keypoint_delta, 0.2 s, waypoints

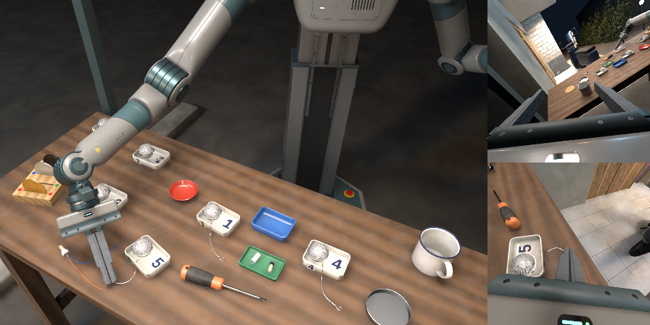R -302 800 505, 31 72 -61, -89 0 -45, 1. L 684 532 792, -61 19 -77, -69 34 63, 128. Base. Camera 817, 0 67 75, 100 0 0

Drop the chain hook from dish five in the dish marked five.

R500502501503498499494498495 L499500500 B500501500
